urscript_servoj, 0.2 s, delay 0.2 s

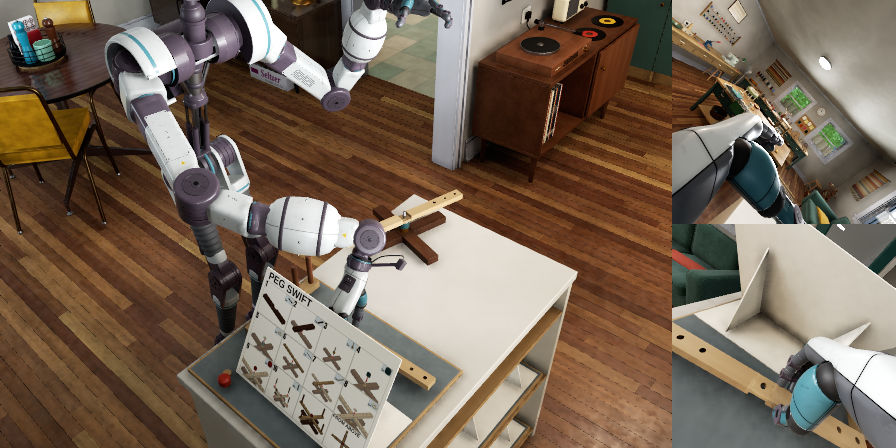R joints 81 22 -82 58 43 -102 124, 844 -251 69, 0 -1 -100, 2 -100 1, 26, tips 21 35 153, 33 81 155, 9 81 154. L joints 17 38 47 131 68 -71 79, 519 488 562, 68 -72 -12, -73 -68 -3, 119, tips 21 14 152, 30 -130 154, 6 -130 154. Torso joints 553. Base. Camera 1613 -1044 1329, -54 55 -64, 74 67 -6
servoj([1.4072, 0.3874, -1.4385, 1.0124, 0.7586, -1.7783, 2.1655]) # right
rq_move(200) # right
set_thumb([0.021, 0.035, 0.153]) # right
set_index([0.033, 0.081, 0.155]) # right
set_middle([0.009, 0.081, 0.154]) # right
servoj([0.2966, 0.6690, 0.8237, 2.2873, 1.1946, -1.2360, 1.3768]) # left
rq_move(0) # left
set_thumb([0.021, 0.014, 0.152]) # left
set_index([0.030, -0.130, 0.154]) # left
set_middle([0.006, -0.130, 0.154]) # left
set_torso([0.553])
set_base([0.000, 0.000, 0.0000])

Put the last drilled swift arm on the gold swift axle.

servoj([1.4428, 0.4788, -1.5087, 1.3184, 0.7079, -1.6638, 1.9398]) # right
rq_move(232) # right
set_thumb([0.025, 0.070, 0.140]) # right
set_index([0.031, 0.061, 0.148]) # right
set_middle([0.008, 0.064, 0.147]) # right
servoj([0.2950, 0.6681, 0.8233, 2.2866, 1.1940, -1.2363, 1.3759]) # left
